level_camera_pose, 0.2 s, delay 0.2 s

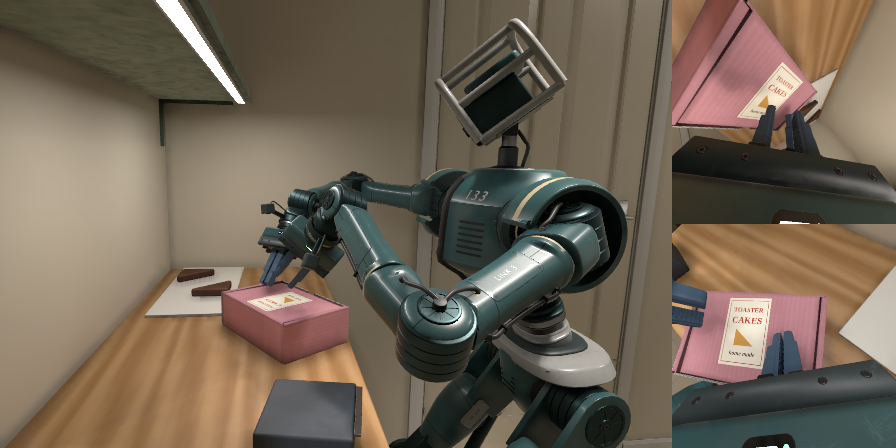R -145 273 923, -33 75 -57, -86 1 51, 3. L -91 237 828, -52 73 44, -77 -63 14, 25. Base. Camera 1224, 0 16 99, 100 -2 0
R464568481467575443414501551003 L477559457448573544423437514025 B500500500

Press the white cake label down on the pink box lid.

R470555492466575443414500551056 L481551448451573548425437519060
